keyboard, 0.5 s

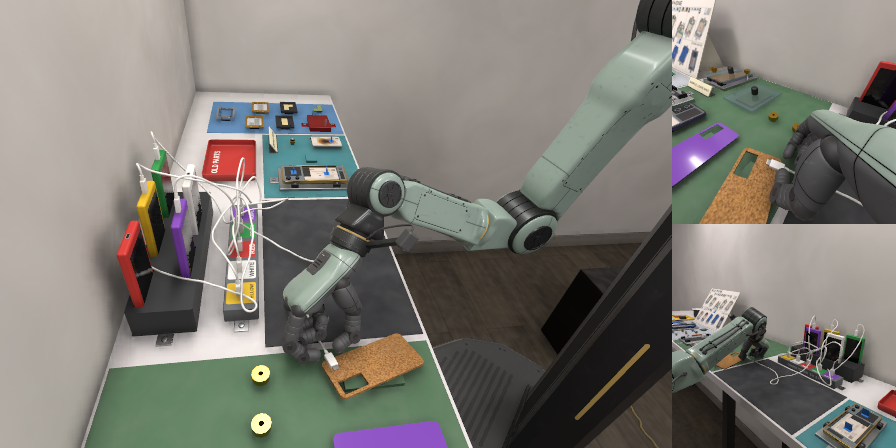R 32 519 342, 21 88 -42, -92 3 -40, 8, tips 22 37 129, 24 76 131, 8 52 89, -14 49 79. Base. Camera 532, 5 61 79, 100 -9 0

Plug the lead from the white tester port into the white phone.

> a3 f10 w5 k1 q3 j1
